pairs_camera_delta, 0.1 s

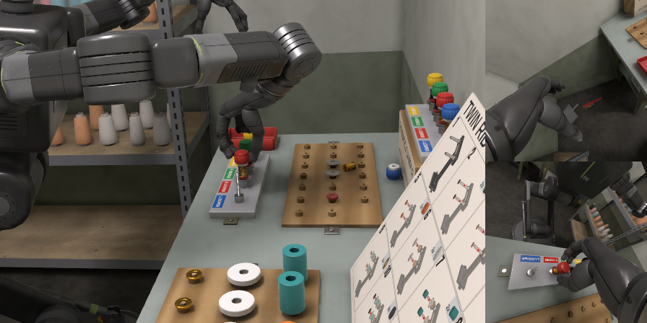R -1 -16 1135, 5 91 41, -80 -21 56, 32, tips 15 24 124, 23 71 125, 7 71 125, -10 41 63, -21 39 57. L -56 -314 1563, 7 92 39, -99 11 -8, 96, tips 15 12 123, 21 -106 124, 4 -106 125, -13 -107 122, -28 -104 102. Base. Camera 508, -7 -92 -39

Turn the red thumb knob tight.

R: position x=+0 y=+0 z=+1 rotation rx=-2.7 ry=-29.0 rz=-12.0 grip=+1 thumb thumb_x=+0 thumb_y=+0 thumb_z=+0 index index_x=+0 index_y=+0 index_z=+0 middle middle_x=+0 middle_y=+0 middle_z=+0 ring ring_x=+0 ring_y=+0 ring_z=+1 little little_x=+0 little_y=+0 little_z=+1 | L: position x=+0 y=+0 z=+0 rotation rx=-0.1 ry=+0.0 rz=+0.0 | base forward=+0 left=+0 turn_left=+0.0
